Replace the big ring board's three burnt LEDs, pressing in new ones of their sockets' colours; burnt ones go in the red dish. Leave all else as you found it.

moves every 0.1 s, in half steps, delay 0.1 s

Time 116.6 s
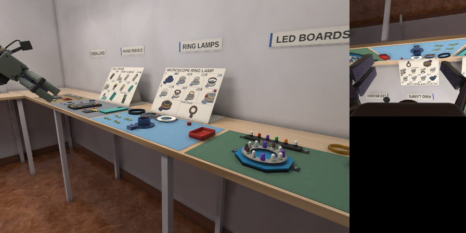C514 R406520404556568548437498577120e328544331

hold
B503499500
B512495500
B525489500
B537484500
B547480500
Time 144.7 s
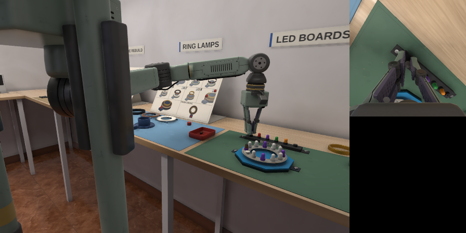C514 R575557435500600501600500500009e486508444

hold
hold
R500490500
R500476500
R499456496
R493446485
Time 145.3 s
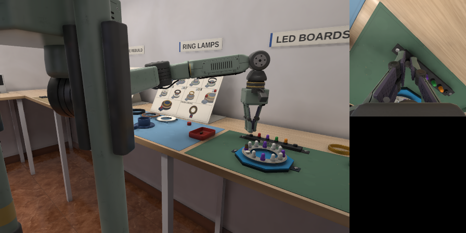C514 R575553434500600500600500501009e486505444

R481446456e490462499
R467454428e480452500
R458468411
R455482406
R454494402
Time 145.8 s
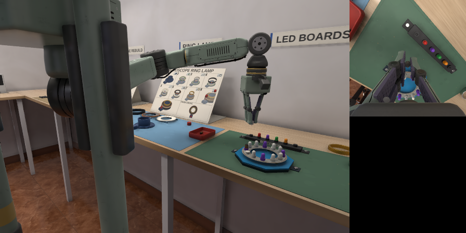C514 R567543416501600501600499500009e482496444

R454502402
R454514404
R456524407
R467534431
R480538455
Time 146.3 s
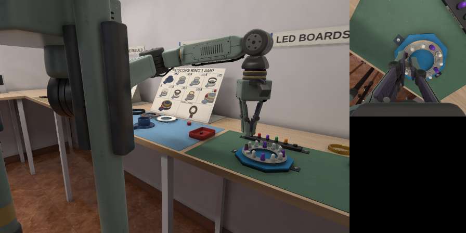C514 R556547393501600501600499500009e482496443

R491534480
R499528493
R500518500
R500512500
hold
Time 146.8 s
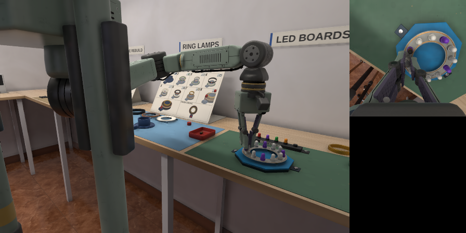C514 R555553390500600500600500501009e483499444

hold
hold
R500504500
R500508500
R500510500
R500512500
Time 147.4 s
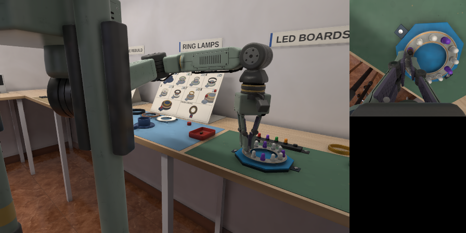C514 R555554390500600500600500500009e483499444

R500512500
R500514500
hold
hold
R500506500
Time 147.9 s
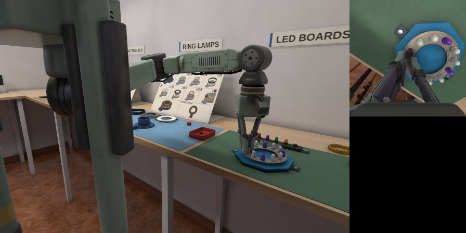C514 R555555390501600500600499501009e483500444

R500498500
hold
hold
hold
hold
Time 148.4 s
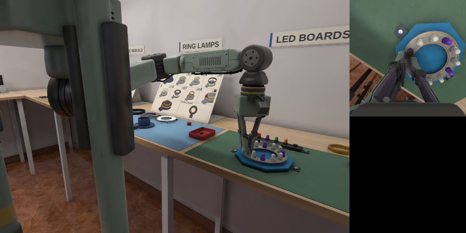C514 R555555390500600500600500501009e483500444

R500496500500500500510
R500496500500500500508
hold
hold
R500496500
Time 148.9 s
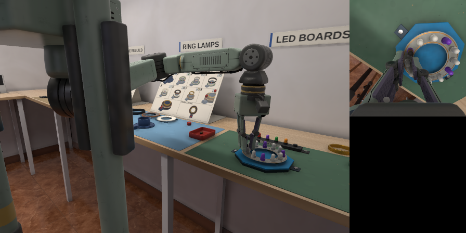C514 R555555390500600500600500501017e483499444

R500486500
R500478503500508500500
R501478504500522500500
R501484507499544501500
R502490510500566500500
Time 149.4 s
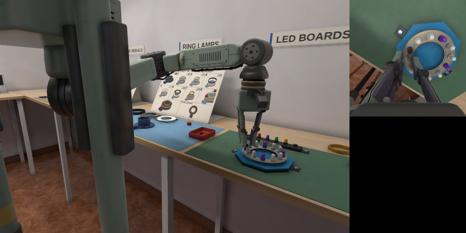C514 R555550391500600500600500490017e483498444

R502496513500570500500
R500500511500558500500
R501502507500544500500
R501504504500528500500
R500506503500516500500
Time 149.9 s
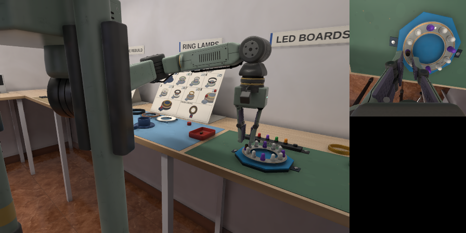C514 R556550393500600500582500443017e482501445

R499506501
R500506500
hold
hold
hold
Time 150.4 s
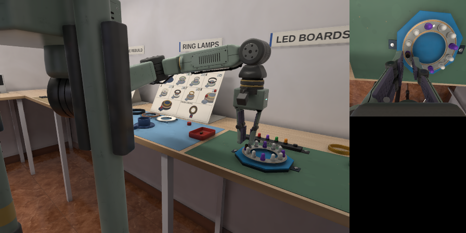C514 R556551394500600500579500439017e482502445

R500512500
R500522500
R500522500
R500514500500500500483
R500508500
hold
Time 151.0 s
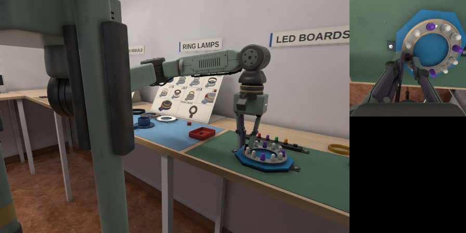C514 R556555394500600500579500439014e482504445

hold
hold
hold
hold
R500490500
